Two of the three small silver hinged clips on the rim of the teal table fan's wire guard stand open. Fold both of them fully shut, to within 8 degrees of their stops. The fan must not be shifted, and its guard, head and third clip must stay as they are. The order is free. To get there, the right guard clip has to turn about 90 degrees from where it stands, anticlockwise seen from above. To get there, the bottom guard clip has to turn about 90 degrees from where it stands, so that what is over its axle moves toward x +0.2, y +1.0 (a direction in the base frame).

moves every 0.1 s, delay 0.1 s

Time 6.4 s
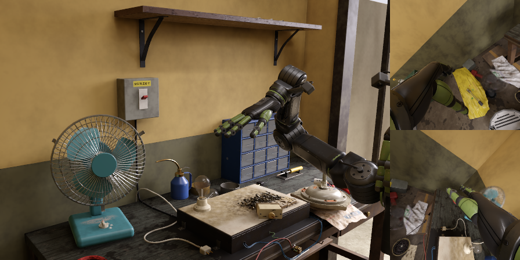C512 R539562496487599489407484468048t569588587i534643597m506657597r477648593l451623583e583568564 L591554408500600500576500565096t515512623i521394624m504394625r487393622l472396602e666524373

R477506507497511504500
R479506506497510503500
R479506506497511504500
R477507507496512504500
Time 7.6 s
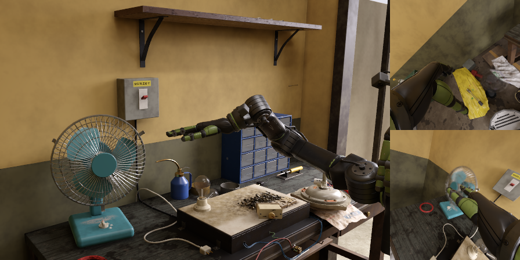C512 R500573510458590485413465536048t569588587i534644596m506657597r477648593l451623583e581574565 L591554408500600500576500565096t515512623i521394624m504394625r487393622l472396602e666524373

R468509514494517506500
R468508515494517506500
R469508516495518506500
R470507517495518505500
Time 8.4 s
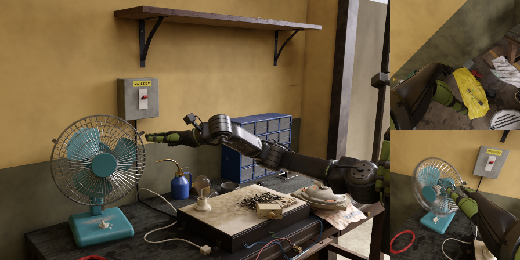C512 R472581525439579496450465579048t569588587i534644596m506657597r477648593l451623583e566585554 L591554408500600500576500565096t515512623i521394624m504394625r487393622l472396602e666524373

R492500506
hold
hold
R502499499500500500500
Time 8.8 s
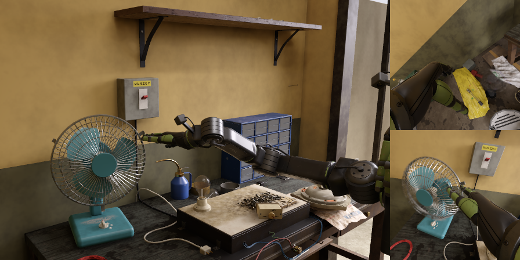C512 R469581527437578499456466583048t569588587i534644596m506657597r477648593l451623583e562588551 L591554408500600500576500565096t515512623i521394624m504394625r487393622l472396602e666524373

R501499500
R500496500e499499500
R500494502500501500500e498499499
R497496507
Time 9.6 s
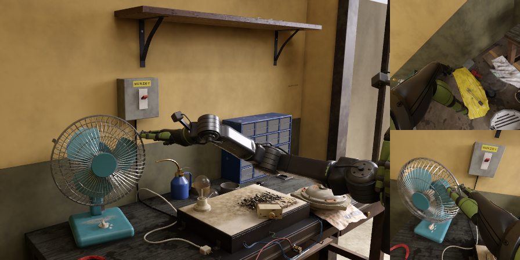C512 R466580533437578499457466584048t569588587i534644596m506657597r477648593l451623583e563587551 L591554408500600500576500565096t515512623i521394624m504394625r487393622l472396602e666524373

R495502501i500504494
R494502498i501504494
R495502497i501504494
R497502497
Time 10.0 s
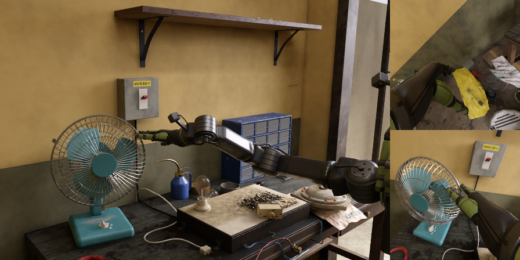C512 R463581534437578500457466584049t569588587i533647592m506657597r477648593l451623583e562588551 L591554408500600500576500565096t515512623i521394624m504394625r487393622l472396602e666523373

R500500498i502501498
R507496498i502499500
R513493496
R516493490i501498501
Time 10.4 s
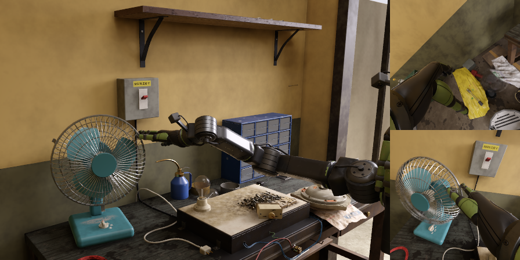C512 R465581533437577499457466584049t569588587i534647592m506657597r477648593l451623583e562588551 L591554408500600500576500565096t515512623i521394624m504394625r487393622l472396602e666523373

R517495482
R518496475i500501499
R516497474
R509498484
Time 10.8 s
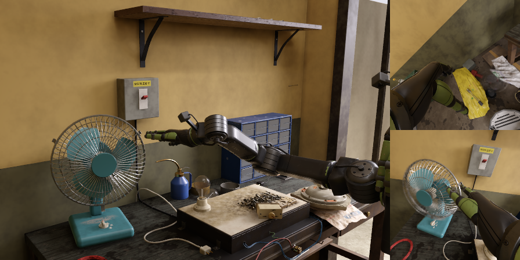C512 R472579525437577499457466584048t569588587i535645595m506657597r477648593l451623583e563588551 L591554408500600500576500565096t515512623i521394624m504394625r487393622l472396602e666524373

R503499495
hold
hold
hold
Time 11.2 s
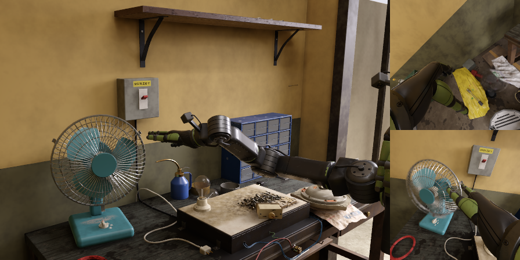C512 R473579522437578499457466584049t569588587i535646593m506657597r477648593l451623583e561589550 L591554408500600500576500565096t515512623i521394624m504394625r487393622l472396602e666523373

hold
R501497498
hold
R501498498
hold
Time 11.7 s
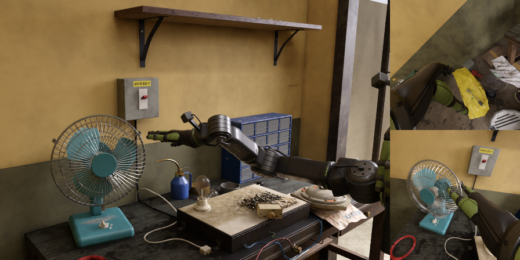C512 R473578522437578499457466584049t569588587i535646593m506657597r477648593l451623583e561589549 L591554408500600500576500565096t515512623i521394624m504394625r487393622l472396602e666523373

hold
hold
R492500512
R483502522
R484502523
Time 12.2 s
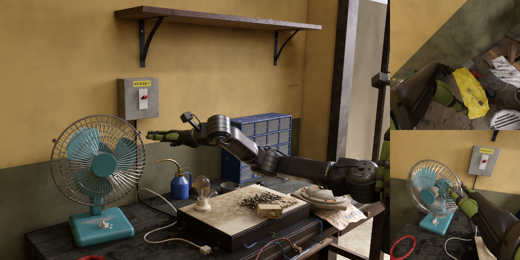C512 R472579524437578499457466584049t569588587i535646593m506657597r477648593l451623583e561589550 L591554408500600500576500565096t515512623i521394624m504394625r487393622l472396602e666523373

R490500518
R494498514
R495498511
R494500506
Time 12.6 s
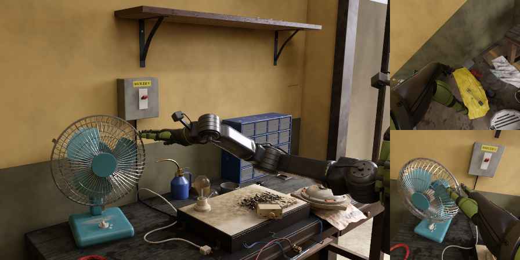C512 R466580532437578499457466584049t569588587i535646593m506657597r477648593l451623583e563587551 L591554408500600500576500565096t515512623i521394624m504394625r487393622l472396602e666524373

R493502502
R494502498
R495502497
R497501497500499500500
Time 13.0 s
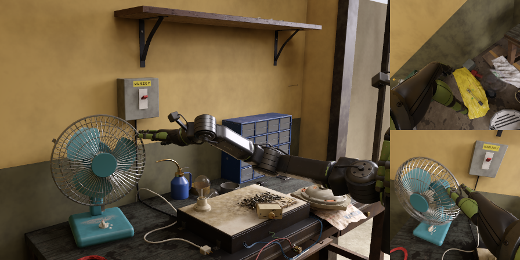C512 R463581534437578499457466584049t569588587i534647592m506657597r477648593l451623583e562588550 L591554408500600500576500565096t515512623i521394624m504394625r487393622l472396602e666524373

R499500498i501498502
R506497499
R513494497i502497503
R517493490
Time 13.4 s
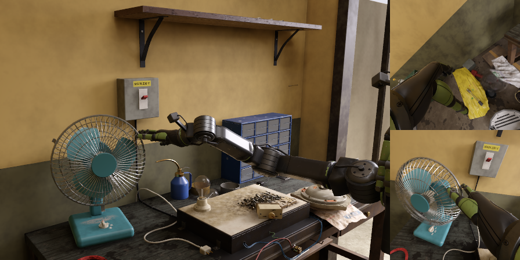C512 R464580534437577499457466584049t569588587i533647592m506657597r477648593l451623583e562588551 L591554408500600500576500565096t515512623i521394624m504394625r487393622l472396602e666523373

R518494481i500501500
R518496474
R517497473
R510498483
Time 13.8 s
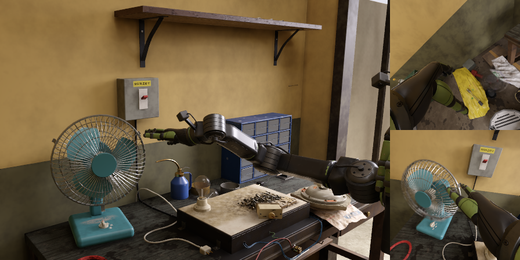C512 R471579527437577499457466583049t569588587i534646593m506657597r477648593l451623583e563587551 L591554408500600500576500565096t515512623i521394624m504394625r487393622l472396602e666524373

hold
R501499499
hold
R500500497
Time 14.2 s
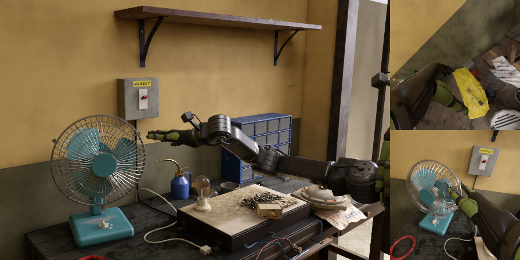C512 R473578523437578499457466583049t569588587i534646593m506657597r477648593l451623583e562588550 L591554408500600500576500565096t515512623i521394624m504394625r487393622l472396602e666523373

R496506486501500501500
R492514475503499501500e488510486
R489519472503499501500e487511483
R489519475503500501500e490510486
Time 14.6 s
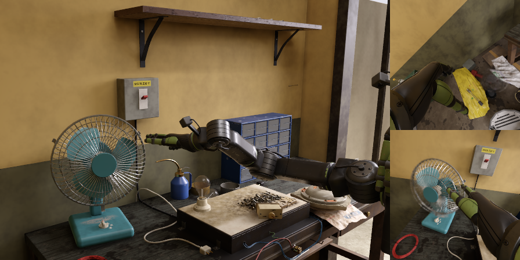C512 R472582517436577500456464583049t569588587i534646593m506657597r477648593l451623583e559591546 L591554408500600500576500565096t515512623i521394624m504394625r487393622l472396602e666524373

R491518481502500501500e493505490
R493516486502499501500e497499496
R493515489502499501500e498496498
R493515490501500501500e498496498
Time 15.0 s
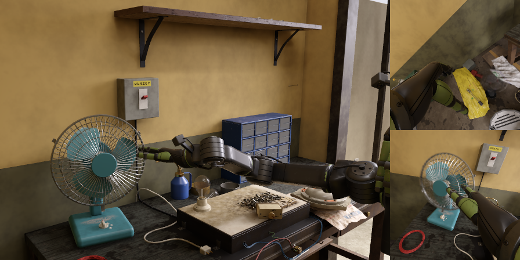C512 R467590508435576502456461581049t569588587i534646593m506657597r477648593l451623583e555593542 L591554408500600500576500565096t515512623i521394624m504394625r487393622l472396602e666524373

R493516490501500501500e498496498
R492516491502500501500e497497496
R492516492502500501500e497497496
R492517492501499501500e497497496
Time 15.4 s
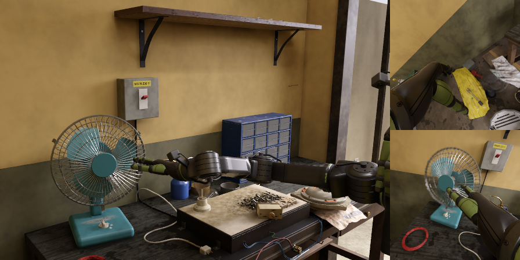C512 R463597504434575504457458580049t569588587i534646593m506657597r477648593l451623583e554592540 L591554408500600500576500565096t515512623i521394624m504394625r487393622l472396602e666524373

R491519493501499501500e497497496
R491520494502500501500e496495495
R490521494502500502500e496495494
R490522495502499502500e495496493
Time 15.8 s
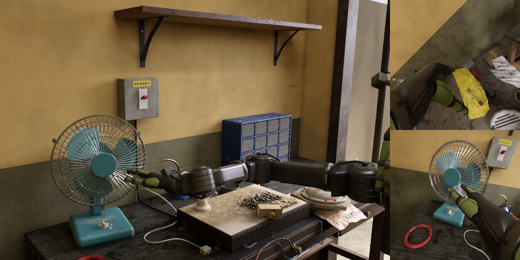C512 R459605501433574504456456578049t569588587i534646593m506657597r477648593l451623583e552590537 L591554408500600500576500565096t515512623i521394624m504394625r487393622l472396602e666524373

R489525497502499501500e495498492
R487527498502500501500e493497489
R485530500503500502500e492499485
R484533502504499502500e492500484
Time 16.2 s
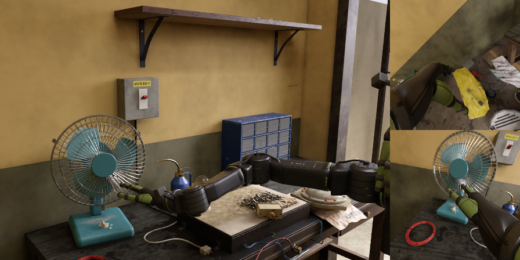C512 R454616499431573506456452576049t569588587i534646593m506657597r477648593l451623583e550589533 L591554408500600500576500565096t515512623i521394624m504394625r487393622l472396602e666524373

R483537507504499502500e491501482
R481538512504499503500e491504479
R481535517505499503500e492509479
R483531522505499503500e494510481
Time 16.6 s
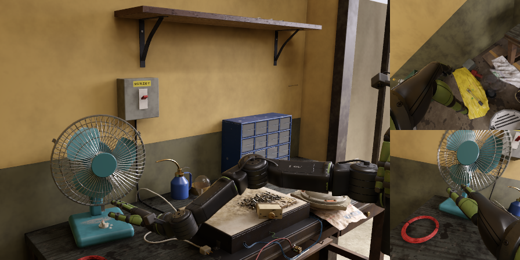C512 R444634502429570509457446572049t569588587i534646593m506657597r477648593l451623583e546589525 L591555408500600500576500565096t515512623i521394624m504394625r487393622l472396602e666524373

R487523524504499503500e496510486
R491514522503499502500e498508492
R496506514e499504496
R500500505501500500500
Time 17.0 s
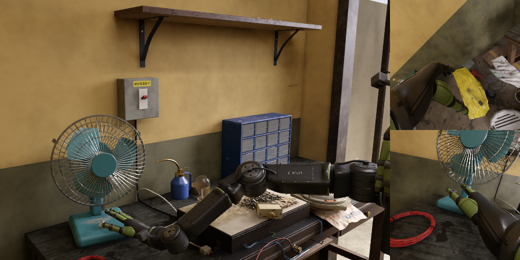C512 R437645511426566512458440568049t569588587i534646593m506657597r477648593l451623583e544593519 L591554408500600500576500565096t515512623i521394624m504394625r487393622l472396602e666524373

hold
hold
hold
hold
R502499500
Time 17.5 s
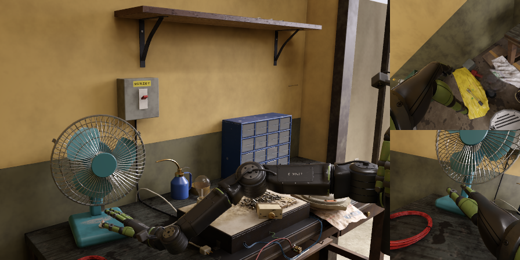C512 R437646512426566513457440568049t569588587i534646593m506657597r477648593l451623583e544593519 L591554408500600500576500565096t515512623i521394624m504394625r487393622l472396602e666524373

R502499501
hold
hold
hold
R497500506500500501500
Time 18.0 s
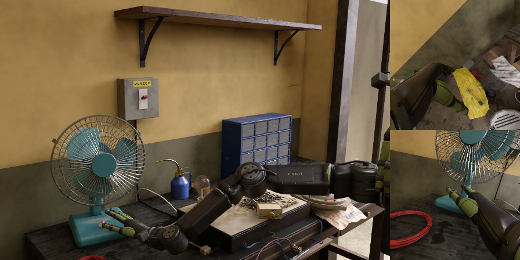C512 R437646513426566513457440568049t569588587i534646593m506657597r477648593l451623583e544593519 L591554408500600500576500565096t515512623i521394624m504394625r487393622l472396602e666524373

R493501511
R492500514
R493498516
R494497515
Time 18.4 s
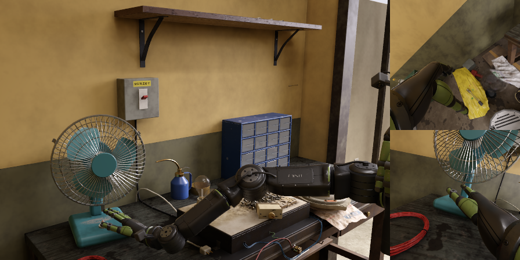C512 R434647517426566513458440568049t569588587i534646593m506657597r477648593l451623583e544595517 L591554408500600500576500565096t515512623i521394624m504394625r487393622l472396602e666524373

R495497513
R496495511
R498492505i500501498
R501490501
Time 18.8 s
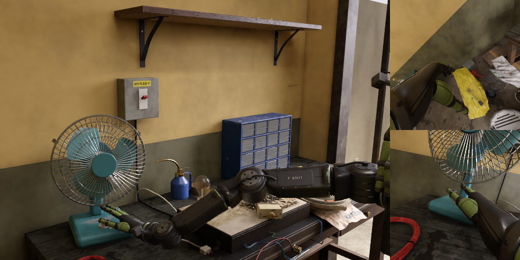C512 R431647522426566513458440568048t569588587i534645595m506657597r477648593l451623583e544597517 L591554408500600500576500565096t515512623i521394624m504394625r487393622l472396602e666524373

R501490501i501503496
R501492502
R502494501i503506492
R503500499i504507490
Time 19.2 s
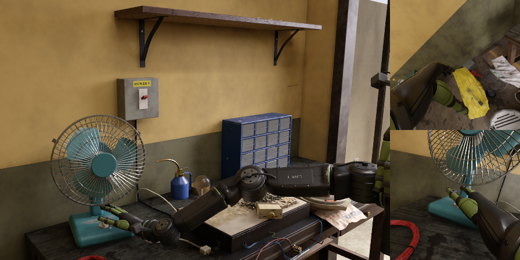C512 R431645522426566512458440568047t569588587i531642599m506657597r477648593l451623583e544596518 L591554408500600500576500565096t515512623i521394624m504394625r487393622l472396602e666524373

R504506495i504508489
R508506485i504507490
R510503476i503504493
R511502471i502502496
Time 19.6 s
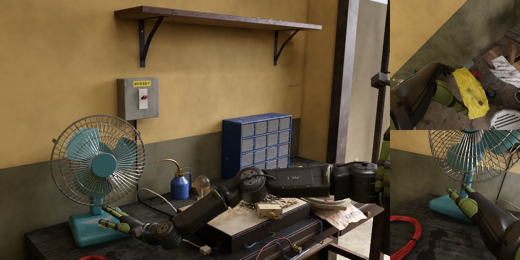C512 R433648520426566513458440568050t569588587i535648590m506657597r477648593l451623583e544597517 L591554408500600500576500565096t515512623i521394624m504394625r487393622l472396602e666524373

R510502472i499498503
R506501483i498498504
hold
R502499500
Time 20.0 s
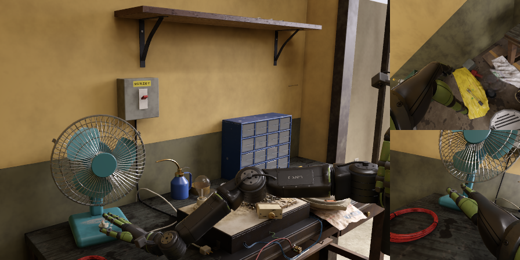C512 R436649509426566513458440568049t569588587i535646593m506657597r477648593l451623583e543596514 L591554408500600500576500565096t515512623i521394624m504394625r487393622l472396602e666524373

hold
R503497497
R513491484
R524484471
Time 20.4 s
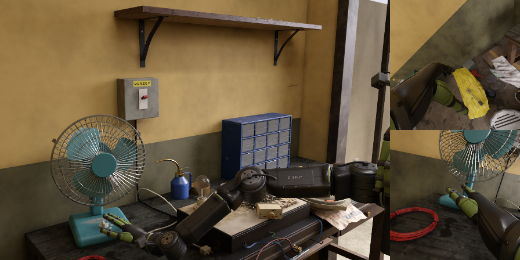C512 R436649509426566513458440568049t569588587i534646593m506657597r477648593l451623583e544596515 L591554408500600500576500565096t515512623i521394624m504394625r487393622l472396602e666524373

R529479465
R528481466
R518488478
R507495492500500499500
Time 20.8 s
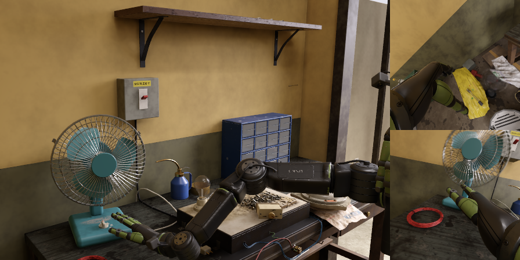C512 R447641495425565513458439568049t569588587i534646593m506657597r477648593l451623583e544590518 L591554408500600500576500565096t515512623i521394624m504394625r487393622l472396602e666524373

hold
hold
hold
hold
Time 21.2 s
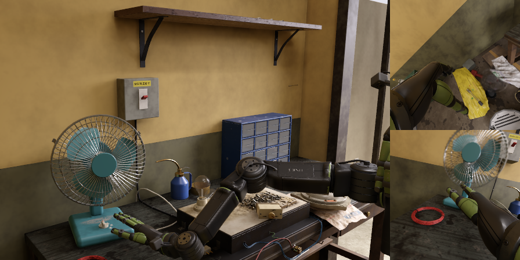C512 R449641494426566513458440568049t569588587i534646593m506657597r477648593l451623583e544589518 L591554408500600500576500565096t515512623i521394624m504394625r487393622l472396602e666524373

hold
hold
hold
hold
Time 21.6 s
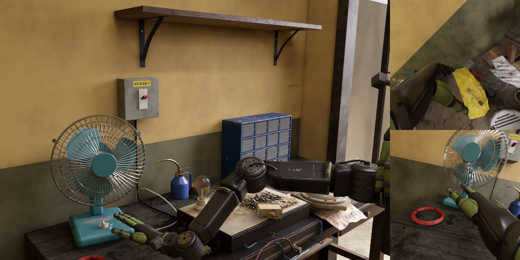C512 R449640494426566513458440568049t569588587i534646593m506657597r477648593l451623583e544589518 L591554408500600500576500565096t515512623i521394624m504394625r487393622l472396602e666524373

hold
hold
hold
hold
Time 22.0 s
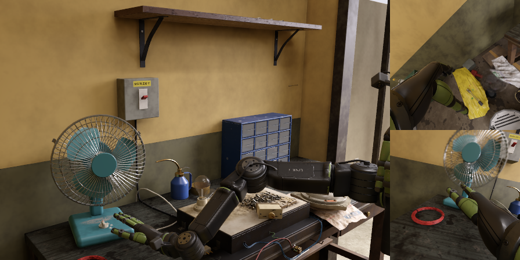C512 R449640494426566513458440568049t569588587i534646593m506657597r477648593l451623583e544589518 L591554408500600500576500565096t515512623i521394624m504394625r487393622l472396602e666524373

done
